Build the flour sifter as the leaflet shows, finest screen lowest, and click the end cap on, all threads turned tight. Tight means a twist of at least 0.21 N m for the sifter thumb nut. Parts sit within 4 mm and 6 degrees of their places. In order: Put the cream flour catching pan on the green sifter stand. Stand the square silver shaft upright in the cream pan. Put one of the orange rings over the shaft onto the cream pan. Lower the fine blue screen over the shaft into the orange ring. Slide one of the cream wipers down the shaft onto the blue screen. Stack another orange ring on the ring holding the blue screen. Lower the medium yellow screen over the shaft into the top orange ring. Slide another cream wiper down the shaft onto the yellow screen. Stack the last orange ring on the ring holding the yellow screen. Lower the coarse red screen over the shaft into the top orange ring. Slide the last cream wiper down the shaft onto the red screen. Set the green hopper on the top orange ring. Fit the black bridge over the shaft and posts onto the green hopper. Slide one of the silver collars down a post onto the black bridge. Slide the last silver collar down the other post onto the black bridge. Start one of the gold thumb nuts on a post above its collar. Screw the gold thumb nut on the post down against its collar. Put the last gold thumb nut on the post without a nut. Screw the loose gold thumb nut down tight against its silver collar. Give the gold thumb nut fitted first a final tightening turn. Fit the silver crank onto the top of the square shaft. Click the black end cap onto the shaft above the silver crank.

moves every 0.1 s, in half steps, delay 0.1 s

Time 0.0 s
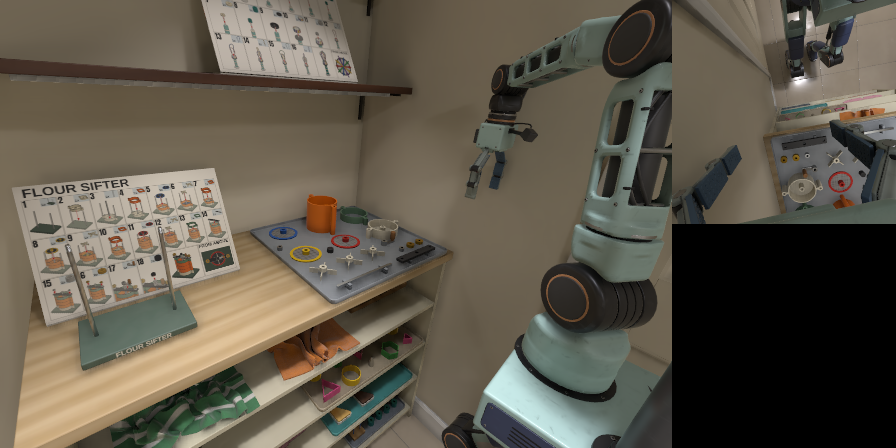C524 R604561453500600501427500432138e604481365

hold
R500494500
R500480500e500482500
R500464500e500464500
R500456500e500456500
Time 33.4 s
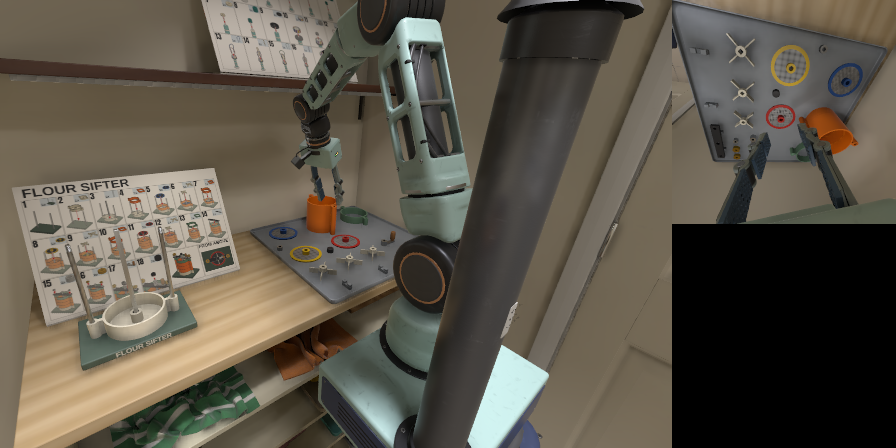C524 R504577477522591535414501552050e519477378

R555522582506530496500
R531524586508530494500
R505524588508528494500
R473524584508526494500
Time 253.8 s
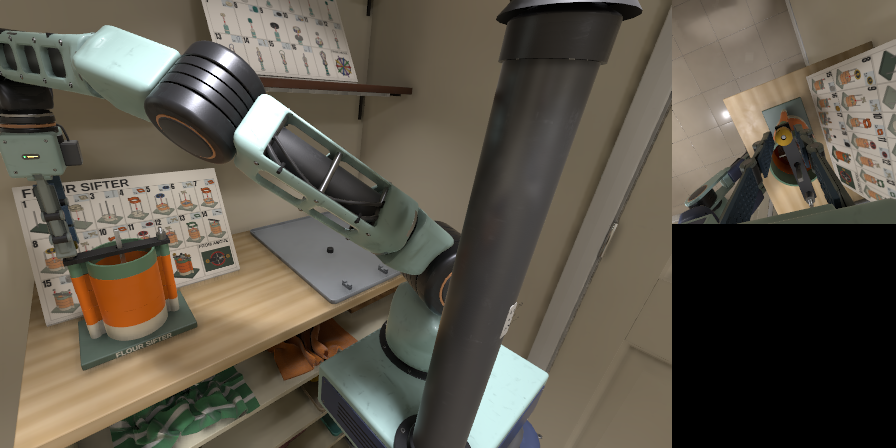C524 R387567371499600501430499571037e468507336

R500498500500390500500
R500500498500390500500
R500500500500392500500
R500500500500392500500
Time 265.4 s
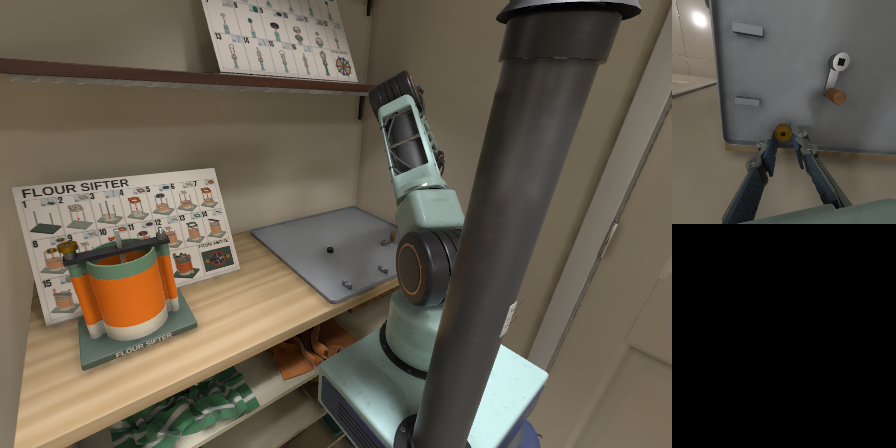C524 R581611497511598519413501548025e530504418

R450434470498488500500
R432444457498484500500
R420456449496482500500e460450440
R414468445496480500500e462456438
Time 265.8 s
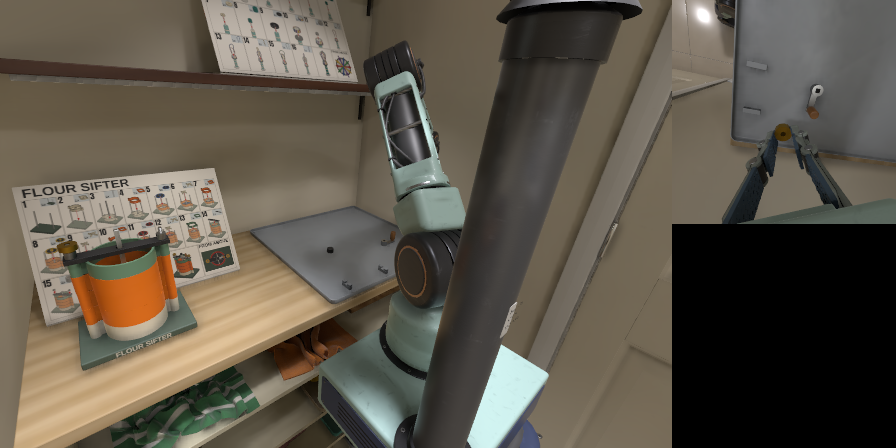C524 R570600490509598520408501540025e526495409

R412474443496480500500e471458436
R412478443496480502500e477462436
R412478443496480502500
R412478443496478500500
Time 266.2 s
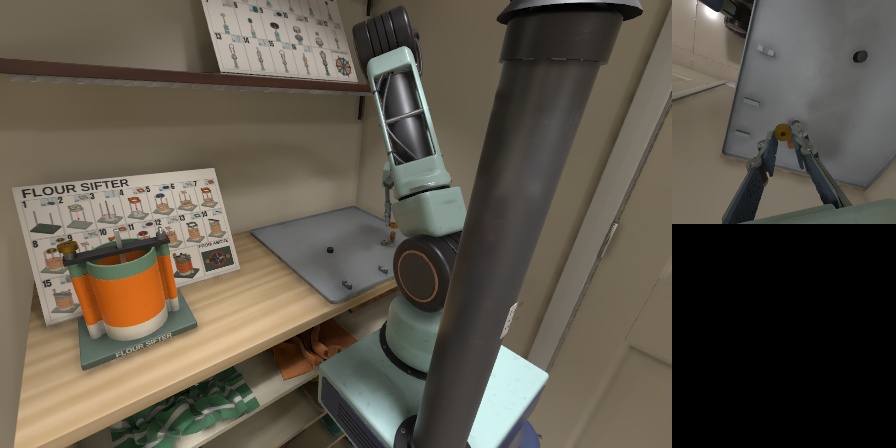C524 R548594477506598519403501524025e518483391

R410478443496478500500
R410478443496480500500
R412478443496480502500
R412478443498480502500
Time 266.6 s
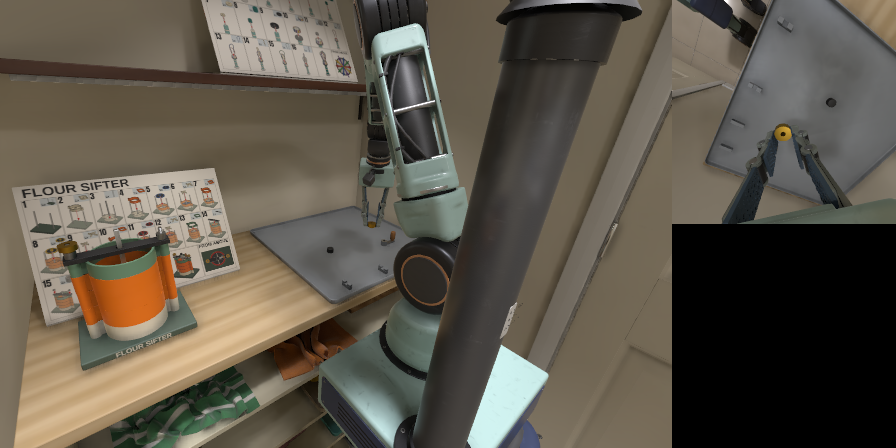C524 R528589464503598518400501508025e517476376

R412478443498480502500
R410478443498478502500
R410478443498478500500
R412478443498480500500
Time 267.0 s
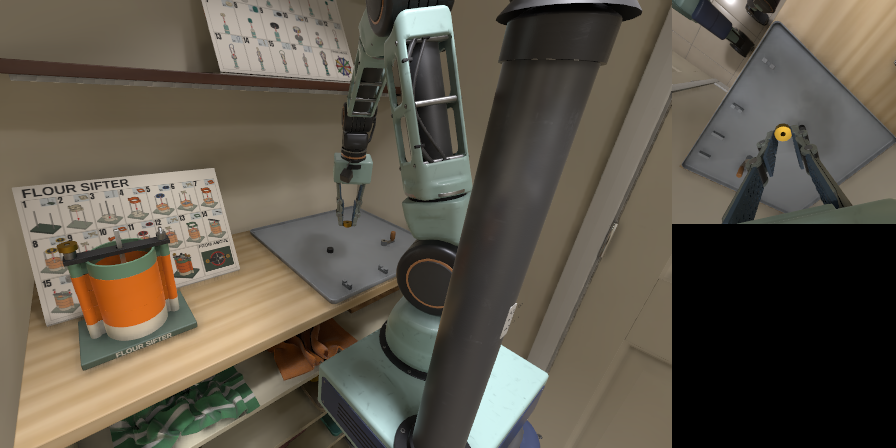C524 R509584452499598518400501492025e521472364

R410476443498480502500
R410476443498478502500
R412478445498478502500
R412478445498480502500
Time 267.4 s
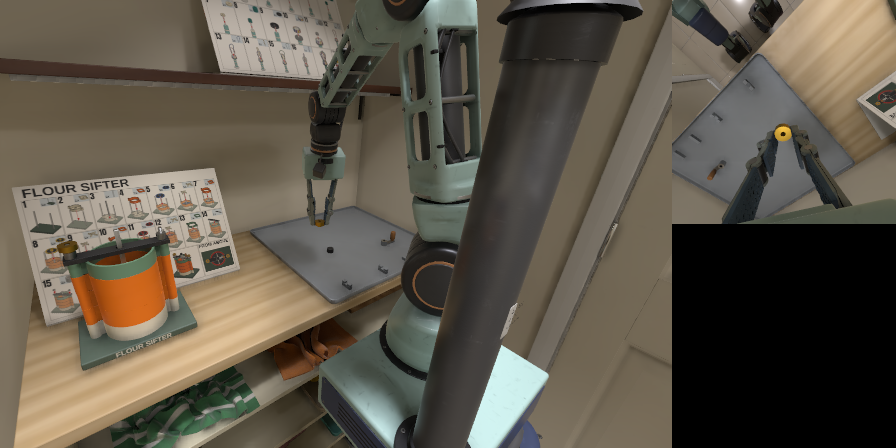C524 R491579442497598517402500478025e525470359

R412478443500480502500
R412478443500478500500
R410476443500478502500
R412478443500480502500
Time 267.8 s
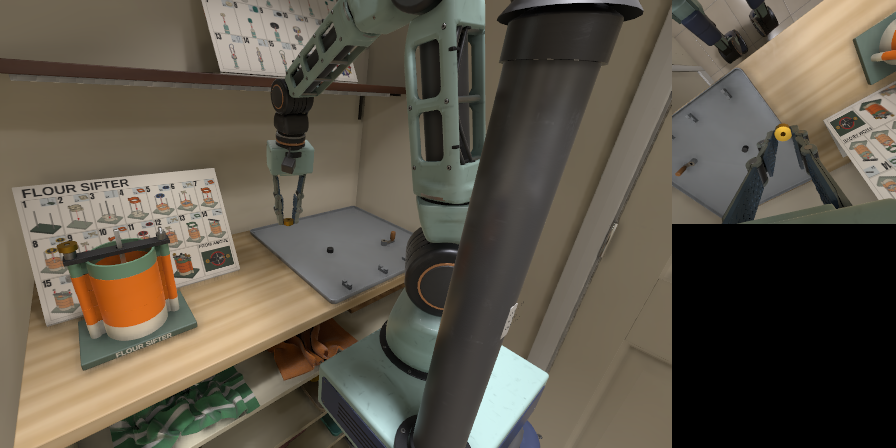C524 R472574429494598516407500463025e526470355

R412478443500480502500
R412478443500478502500e472504486
R412478445500478502500e470504486
R412478443500478502500
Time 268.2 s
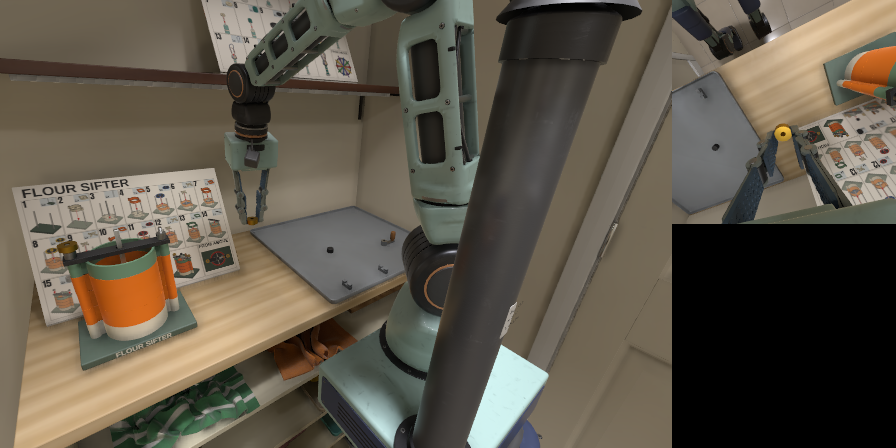C524 R450569416490598515415500447025e520470352

R410478445502480502500
R412478443502480502500
R412476443502480502500
R418478447502480502500
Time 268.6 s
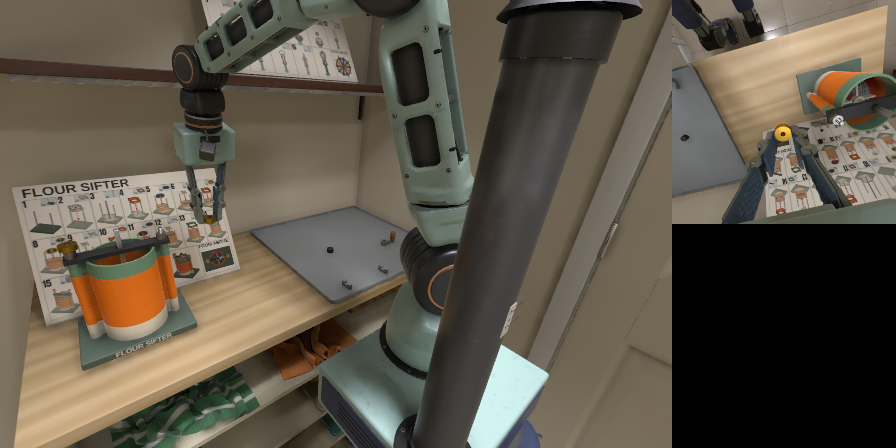C524 R432564405487598515423500436025e515472350

R422480451502480502500
R436484459500484502500
R448488468500488502500
R472494482
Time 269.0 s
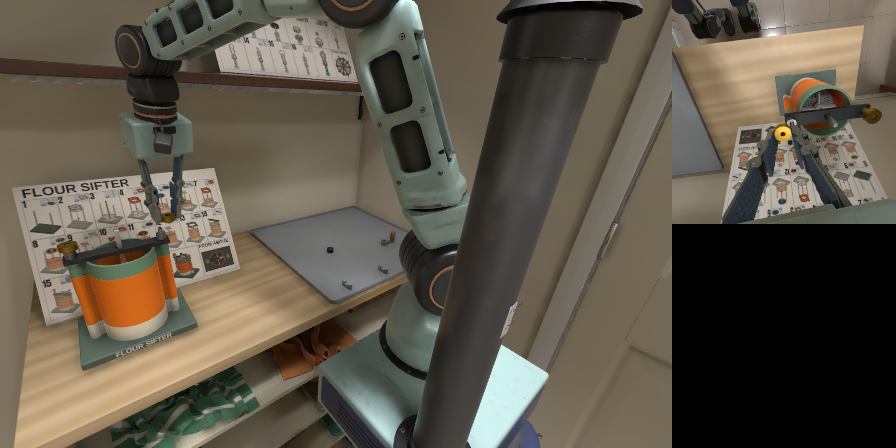C524 R416560394485598515433501426025e505475349

hold
hold
hold
hold
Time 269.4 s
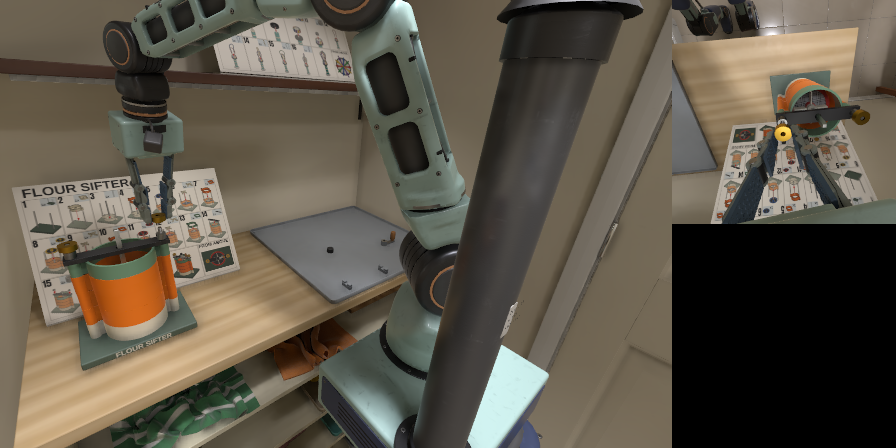C524 R415560394484598514433500426025e505476348

hold
R500502500
R500506500
R500510500
R500510502
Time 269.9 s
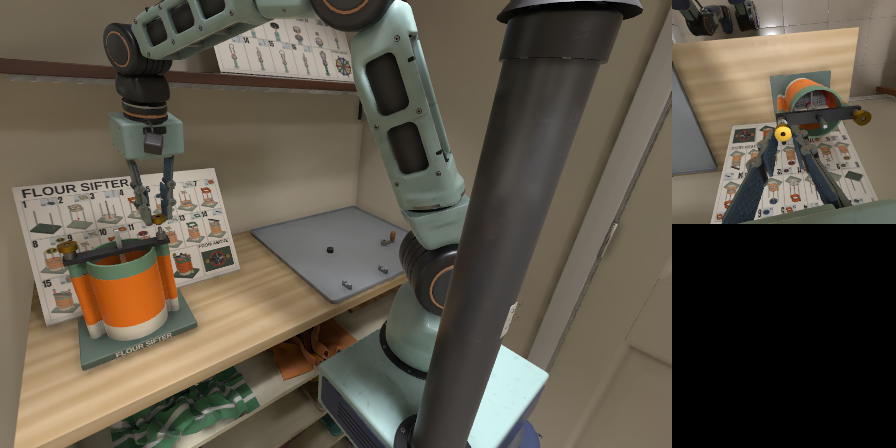C524 R415561394484598514433500426025e504476348

R500510502
R500510500
R500510498
R500510500
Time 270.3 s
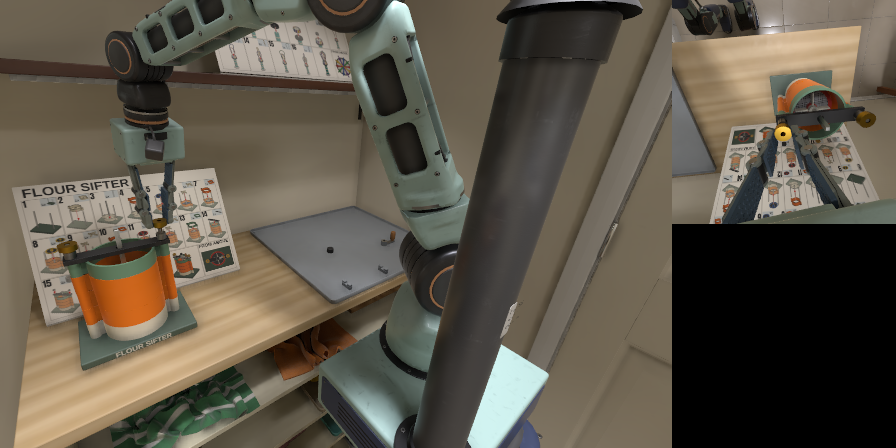C524 R414563394484598514433500426025e504476348

R500510500
R500510500
hold
R500500500
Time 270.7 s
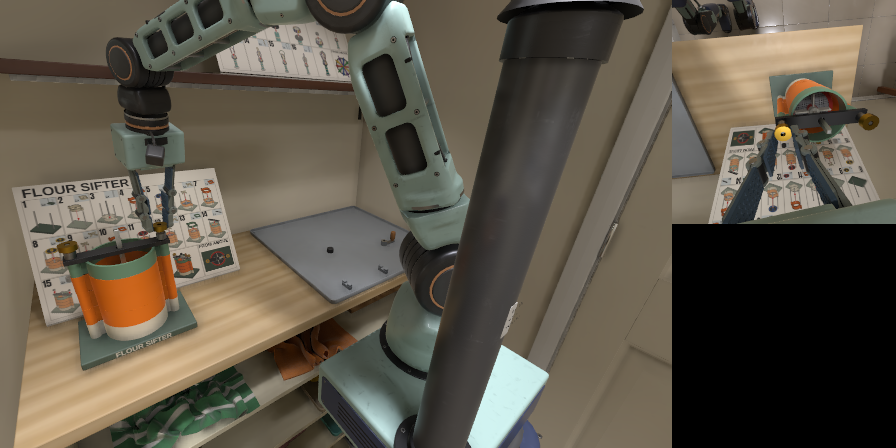C524 R414565394484598514433500426025e503476348

hold
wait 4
R500500500500500500514
hold
hold
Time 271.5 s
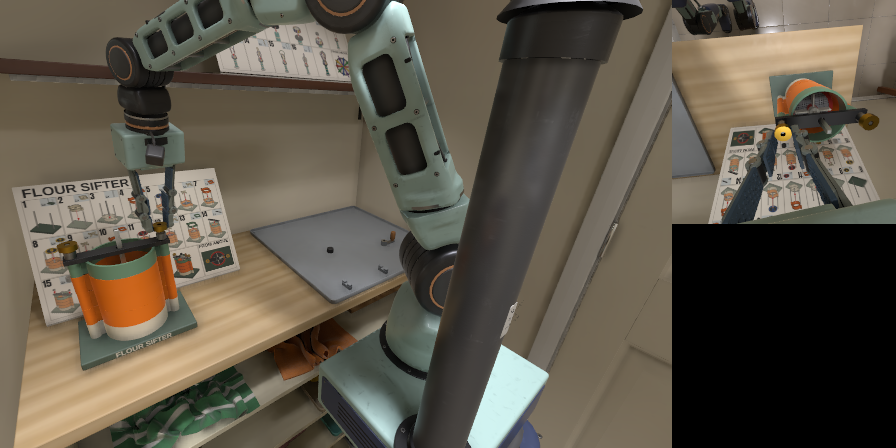C524 R414565394484598515433500426035e503476348

hold
R500500500498500498500
R502500500494500492500
R500502500490500488500
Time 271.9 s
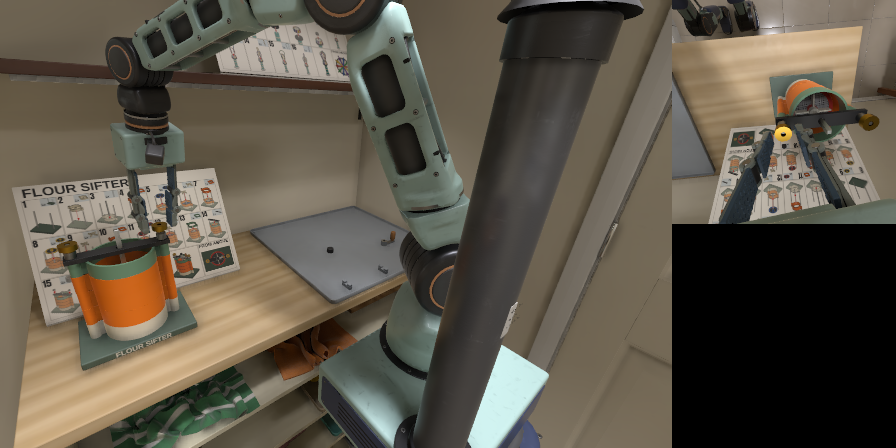C524 R415565394487598513433500426039e502477349

R500504500486500484500
R502504498484500484500
R502504498486498488500
R502502500492484492500
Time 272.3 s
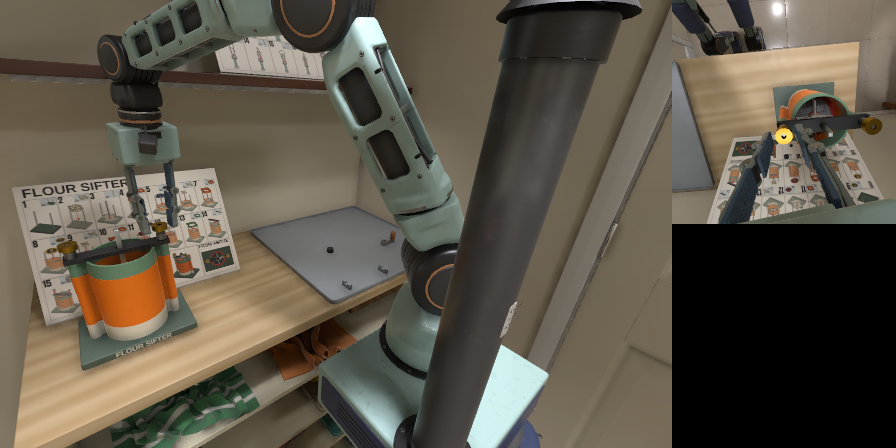C524 R415566393497600502434500425039e494481353

R500500500496444494500
R500500500500410498500
R500500500500398500500
R500498500500396500500
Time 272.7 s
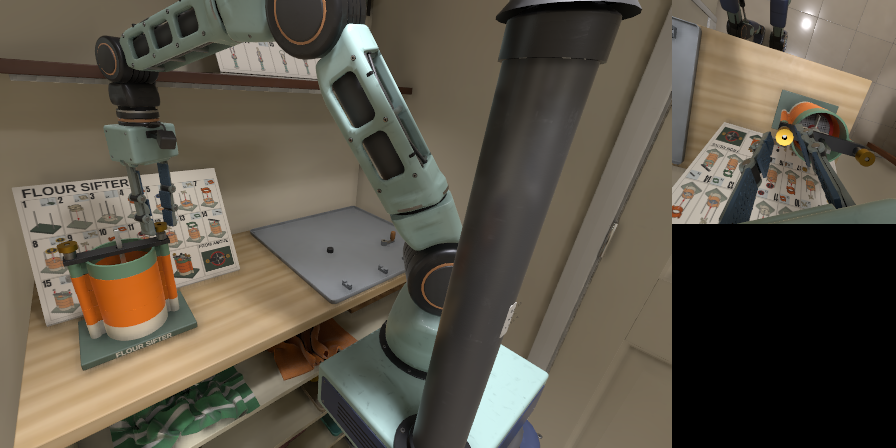C524 R415566393500600500485500401039e494482356

R500500500500396500500
R500500500500396500500
R500498500500396500500
R500500500500396500500e506498508
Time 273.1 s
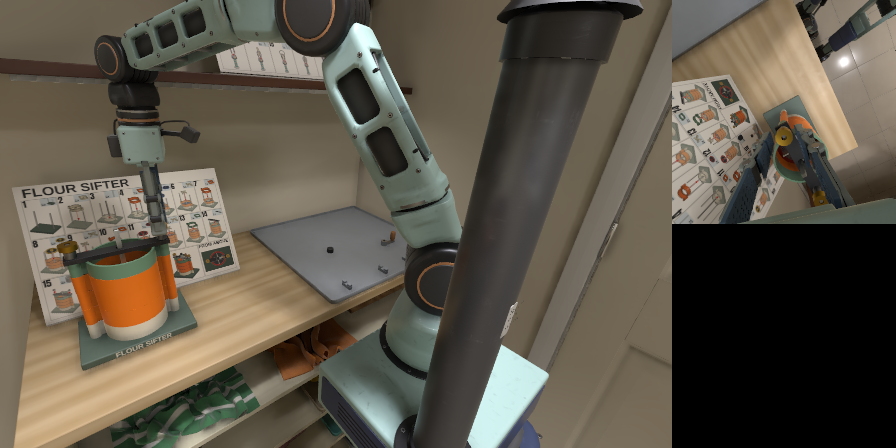C524 R415566393500600501552501414039e495482359

R500500500500398500500
R500500500500398500500
R500500502500396500500
R500500500500396500500
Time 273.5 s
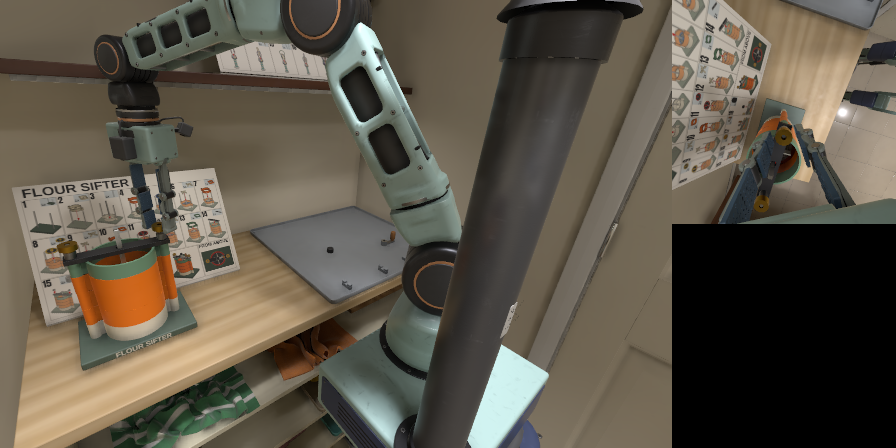C524 R415566393500600501597501475039e496481362

R500500498500398500500
R500500500500398500500
R500500500500396500500
R500500500500412500500
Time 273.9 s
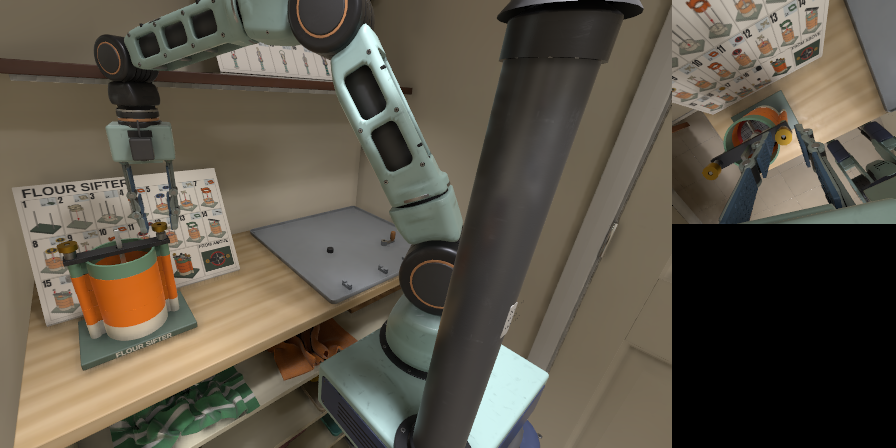C524 R415566393500600501586500551039e498481365

R500500500500454500500
hold
hold
R500500500500500500461
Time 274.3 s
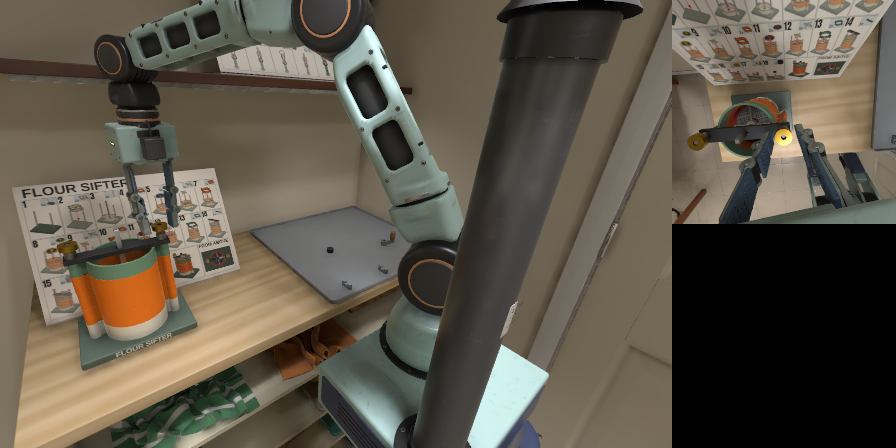C524 R415566393499600501566500575039e498481367

hold
hold
hold
hold
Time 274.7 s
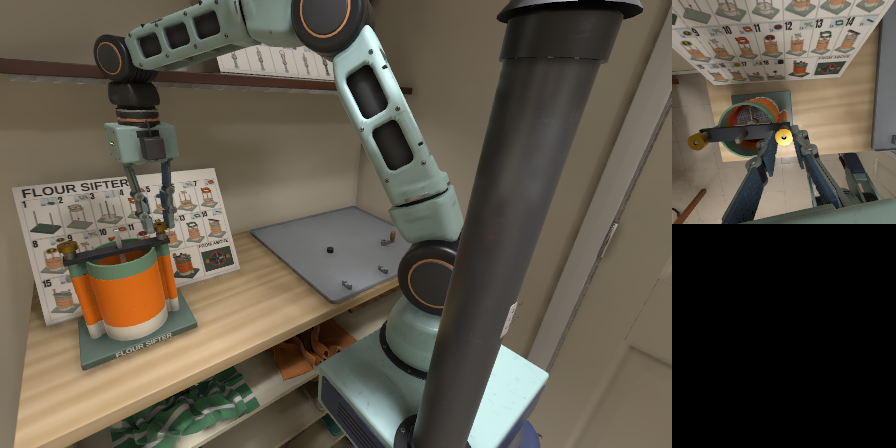C524 R415566393499600501566500575025e498481367

hold
R500500500500518500500
R500500500500558500500e494500486
R500500500500592500500
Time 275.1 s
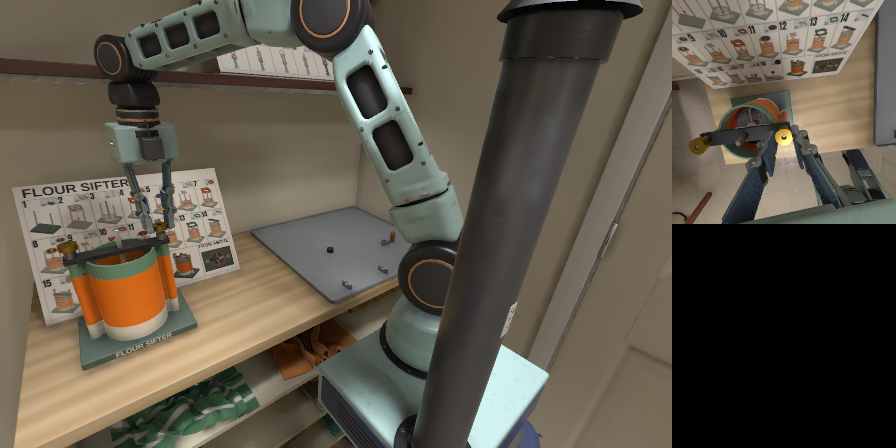C524 R415566393499600501574500567025e498481367

R500500500500606500500
R500500500500606500500
R500500502500606500500
R500500502500606500500
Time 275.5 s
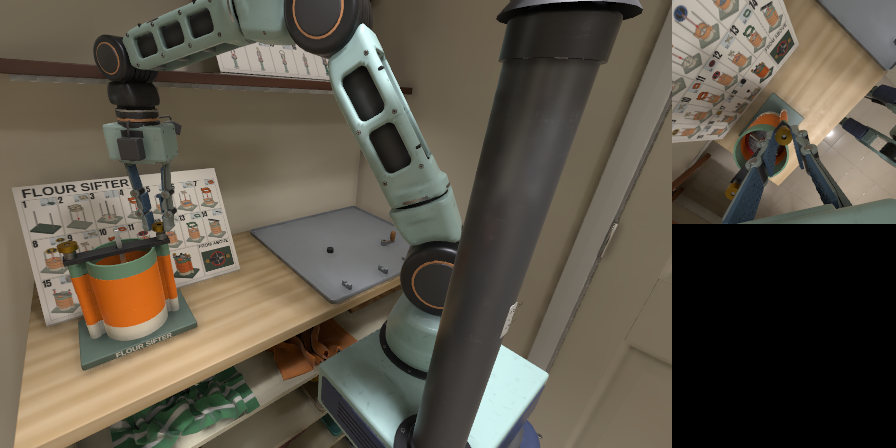C524 R415566393500600501600500496025e497481364

R500500500500608500500
R500500500500608500500
R500502500500606500500e494500478
R500502500500606500500
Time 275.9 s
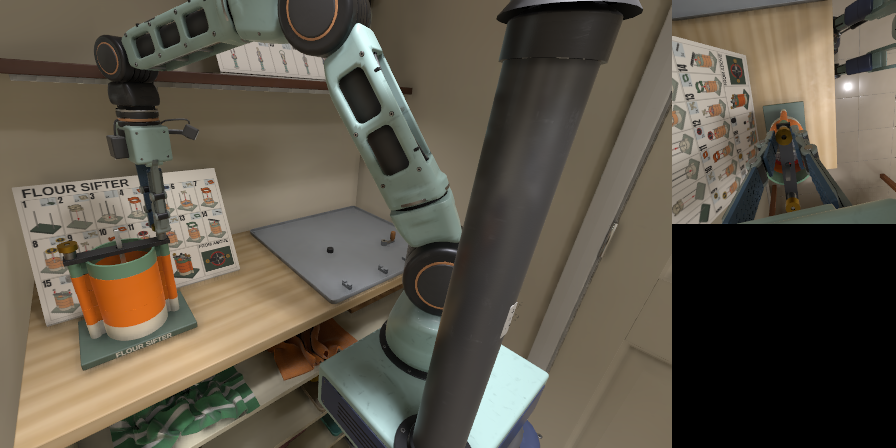C524 R415566393500600500565500424025e496481361

R500502500500606500500
R500502502500606500500
R500502502500606500500
R500502500500606500500
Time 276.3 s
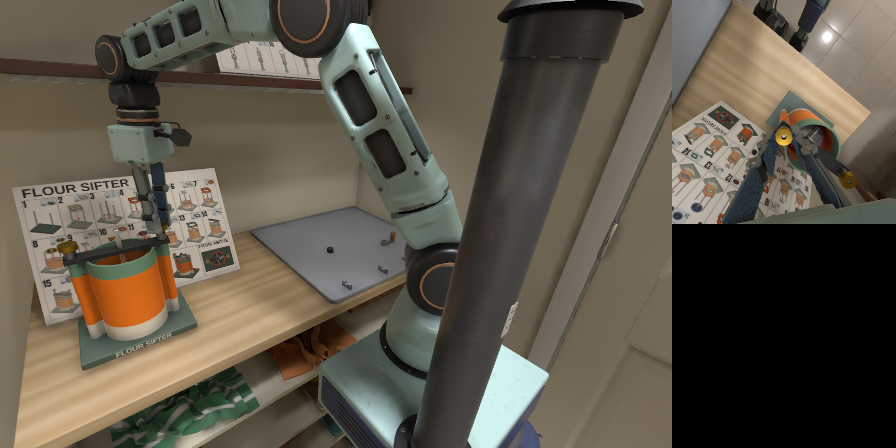C524 R415566393500600500491500400025e494482357

R500502500500606500500
R500502500500606500500
R500502502500606500500e490506476
R500502502500608500500
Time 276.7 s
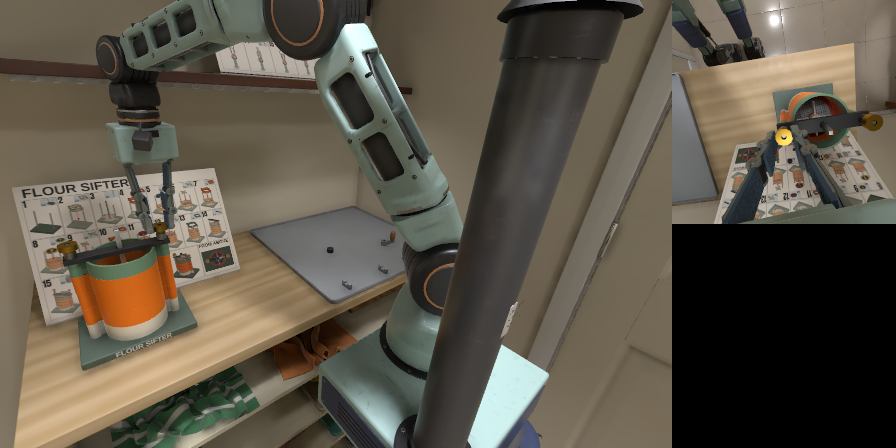C524 R415566393499600500422499438025e493482354

R500502502500606498500
R500502502500606498500
R500502502502606500500
R500502502502606500500
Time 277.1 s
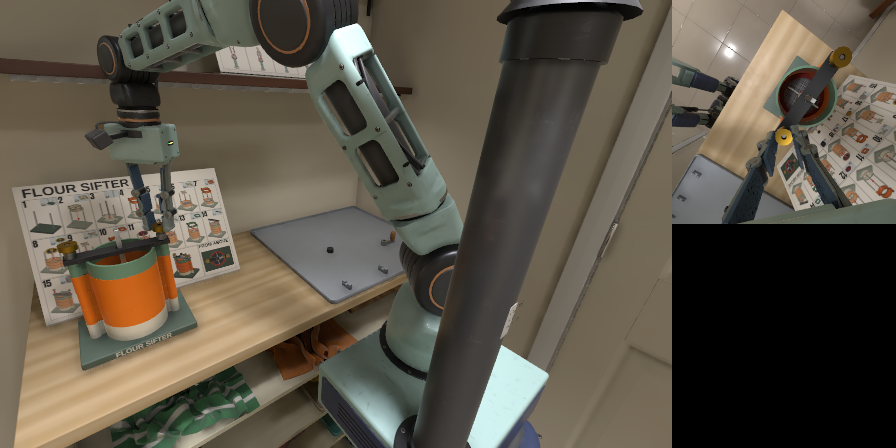C524 R415566393499600500401499513025e490484349

R500502502500606498500
R500504502500606498500
R500504502500608498500
R500504502500606498500e484512474
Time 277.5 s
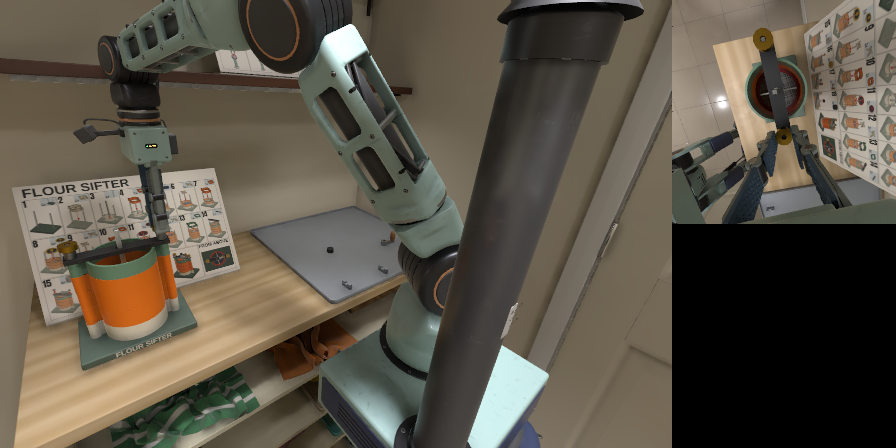C524 R415566393499600500441499581025e489485346

R500504502500606498500
R500504502502590498500
R500504502502548498500
R500504502500514500500
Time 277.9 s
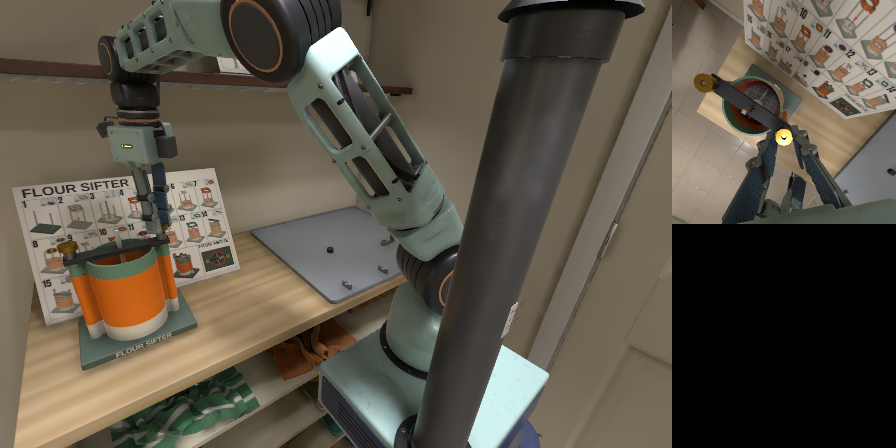C524 R415566393499600500507500600025e486487341

hold
hold
R500500500500500500500
hold
hold
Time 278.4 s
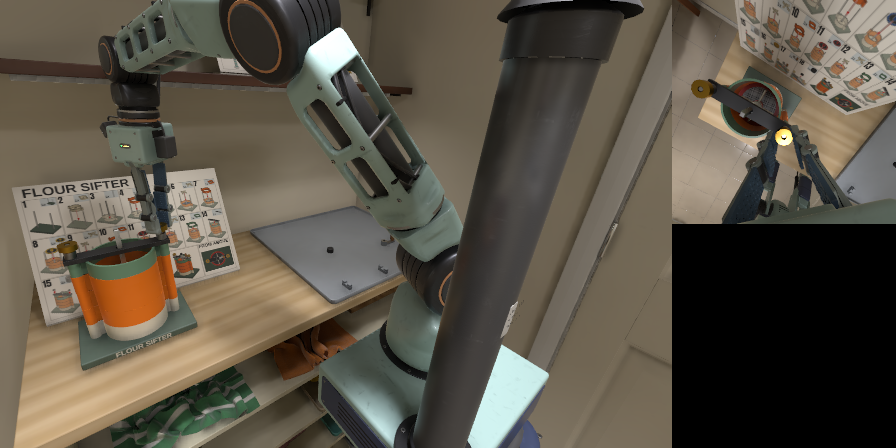C524 R415566393499600500510500600025e486487340

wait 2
R500502502500452500512
R500502502500408500500
R500502502500392500500
R500500500500392500500
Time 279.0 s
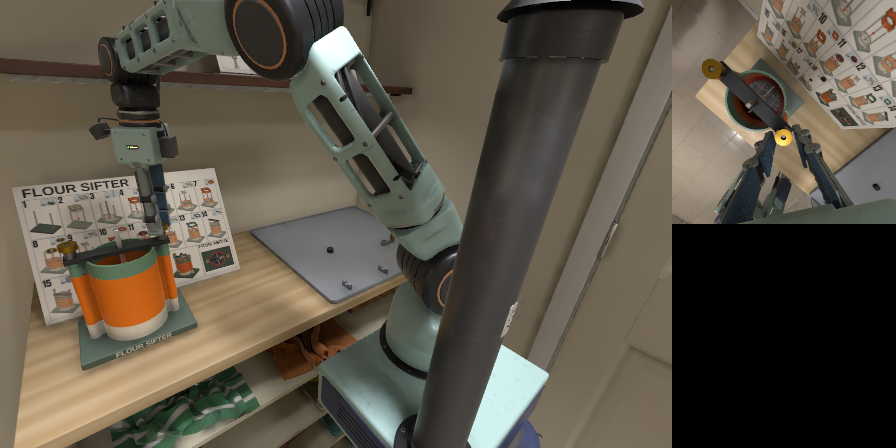C524 R415566393499600500476500597037e487486343

R500500498500392500500
R500498498500392500500
R500500500500394500500
R500500500500392502500e510494514
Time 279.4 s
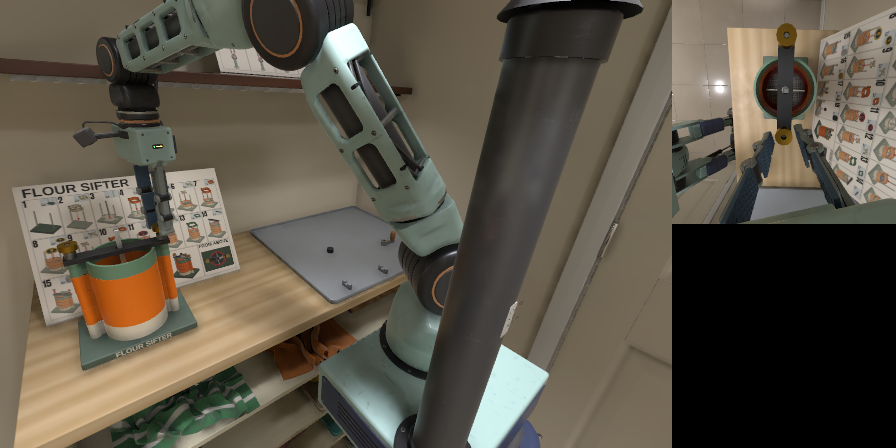C524 R415566393500600501408500540037e490484349

R500500500500394500500
R500500498500394500500
R500500502498392500500
R502498502500394500500
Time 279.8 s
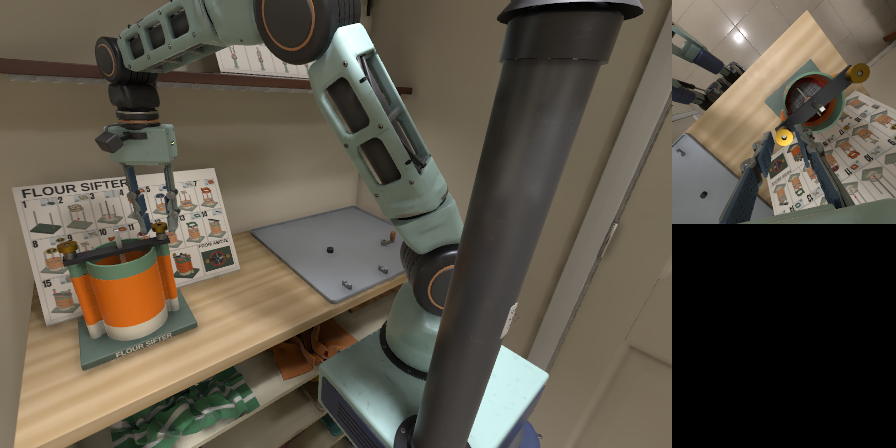C524 R415566393499600501405500470037e492483351

R500498500500394500500
R500500498500394500500
R500500500500394500500
R500500500500392500500
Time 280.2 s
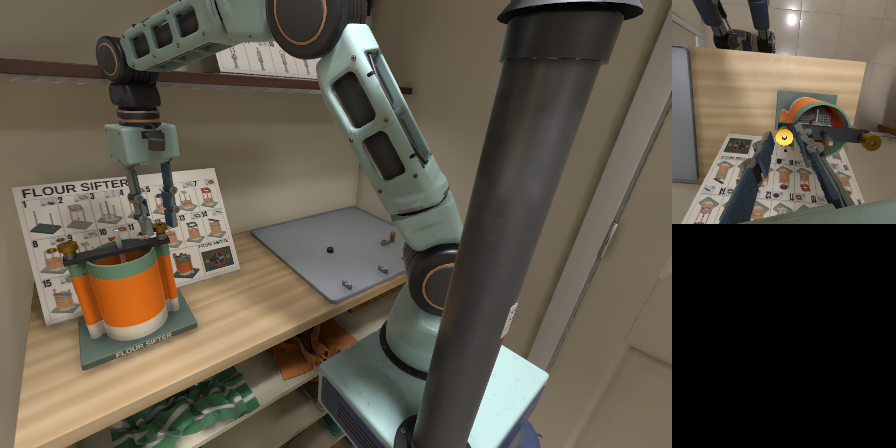C524 R415566393499600501466500406037e494482356

R500500500500394500500e502498510
R498500500500394500500
R500500500500394500500
R500500500500392500500
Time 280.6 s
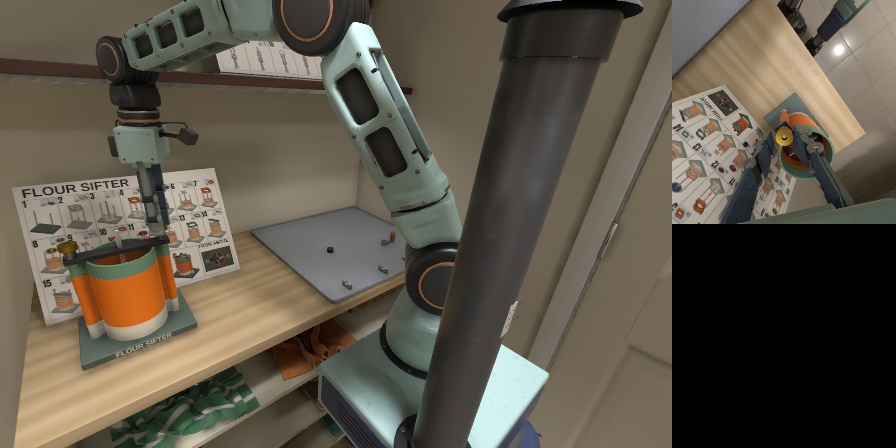C524 R415566393499600500544501410037e495481359

R500500500500392500500
R500500500500394500500
R500500500500392500500
R500500500500392500500
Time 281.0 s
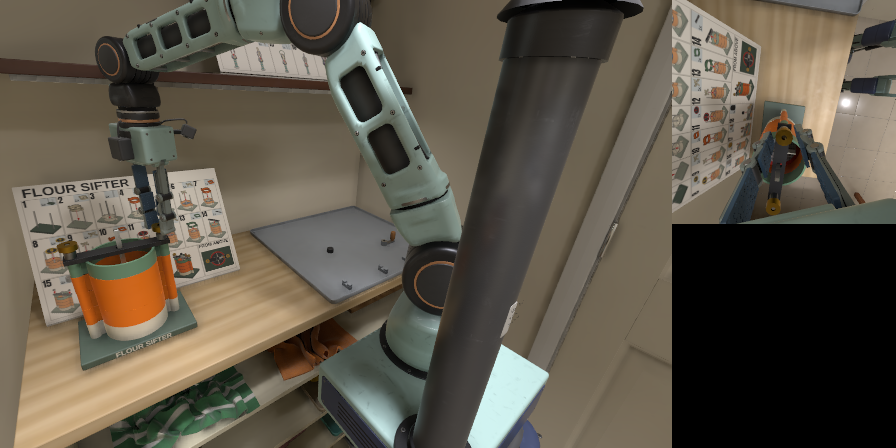C524 R415566393499600500592501461037e496481362

R500500500500394500500
R500500500500392500500
R500500500500392500500e504500510
R500500500500408500463
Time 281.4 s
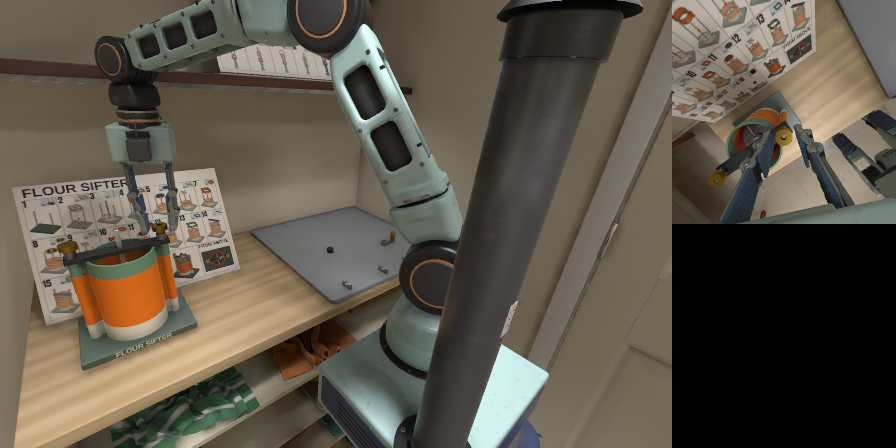C524 R415566393500600500587500550037e498481366

R500500500500484500500
R500500500500564500500
R500500500500602500500
R500500500500610500500
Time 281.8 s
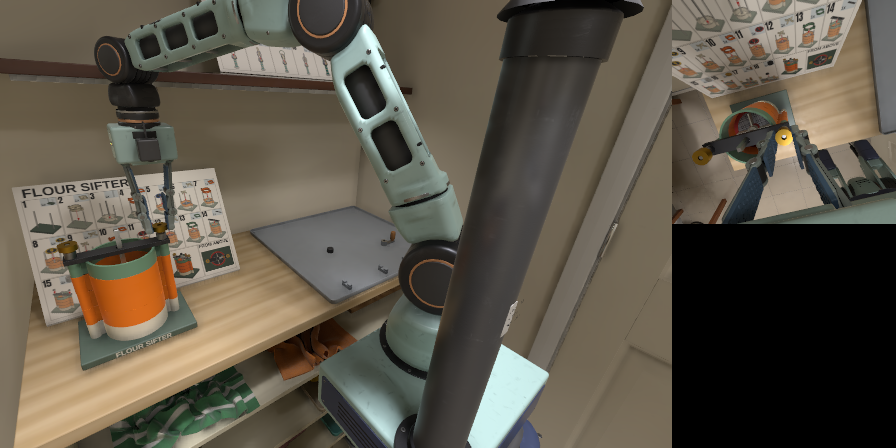C524 R415566393500600500584500554025e497481366

R500500500500610500500
R500500500500608500500
R500500500500608500500
R500500500500608500500e492500478
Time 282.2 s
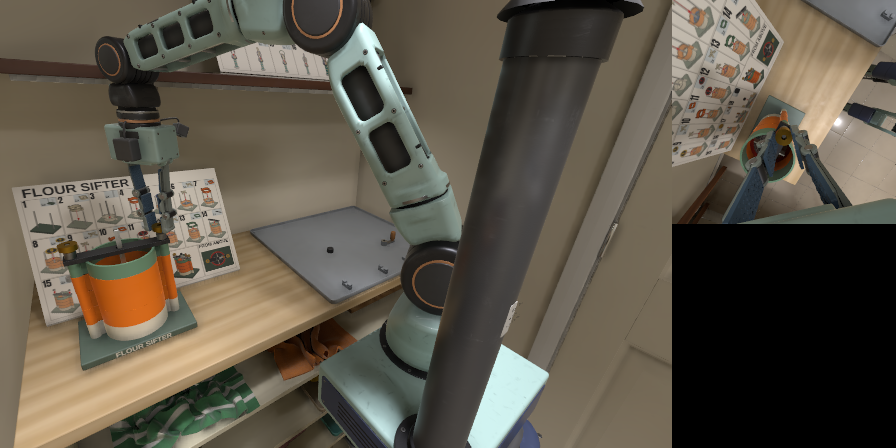C524 R415566393500600500596501474025e496481363

R500500500500610500500
R500500500500608500500
R500500500500610500500
R500500500500608500500
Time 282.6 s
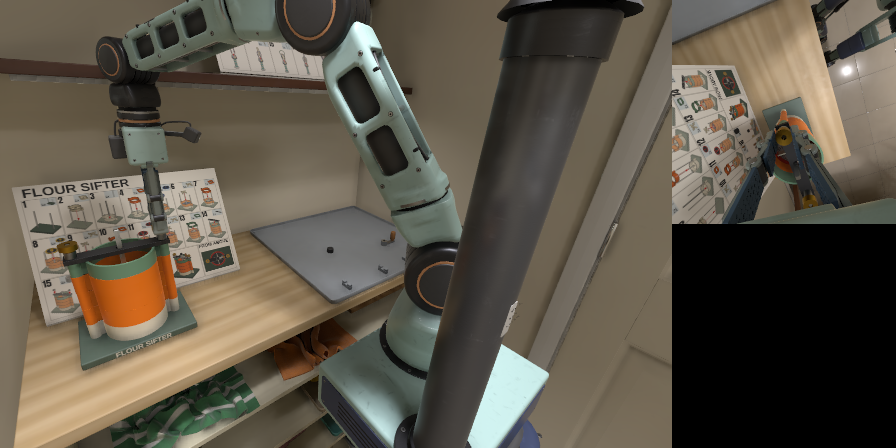C524 R415566393499600500537501407025e495481358

R500500500500608500500
R500500500500608500500
R500500502500608500500
R500500502500610500500
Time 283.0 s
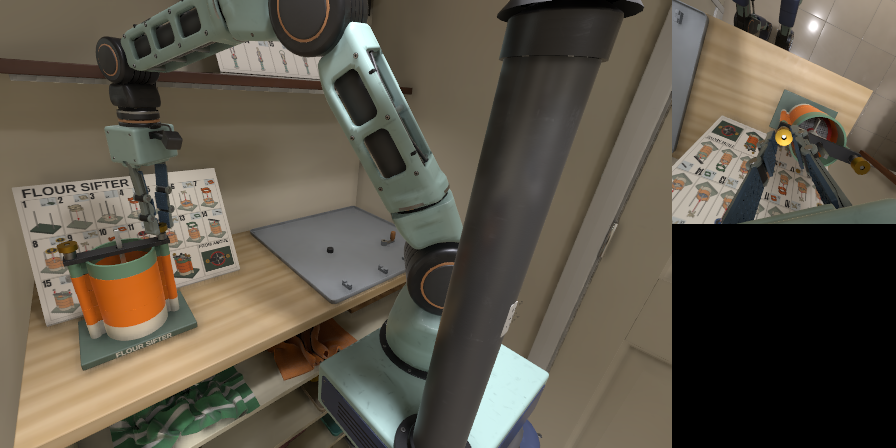C524 R415566393499600500467500406025e494481356

R500502502500608500500e488506478
R500502502500608500500
R500502502500608500500
R500502502500608500500
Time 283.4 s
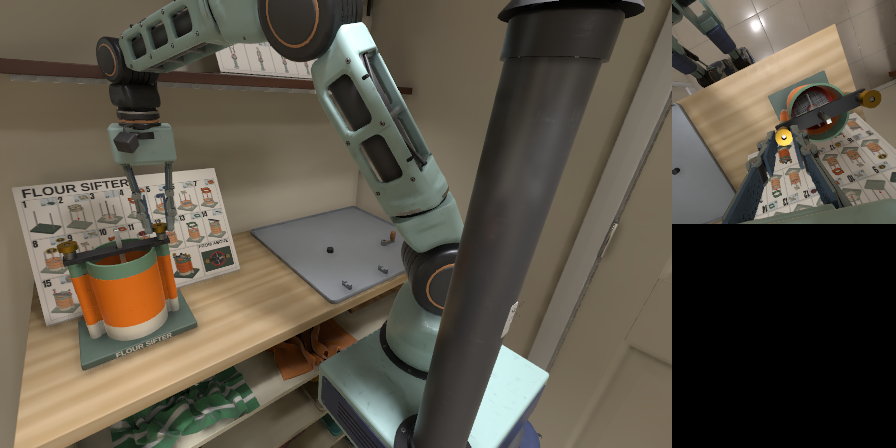C524 R415566393499600501405499470025e491483351

R500502502500610500500
R500502502500610500500
R500502502500610500500
R500502502500610500500e484512476
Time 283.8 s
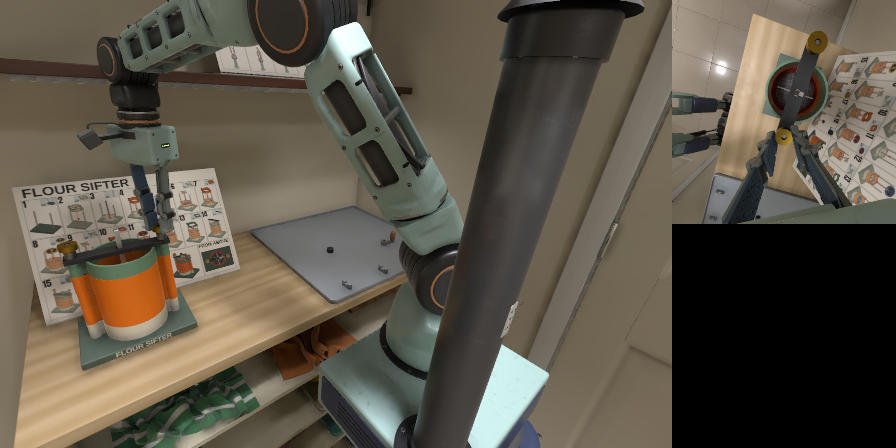C524 R415566393499600501409499541025e490484348

R500502502500608500500
R500502502500610498500
R500502502500608498500
R500502502500600500500
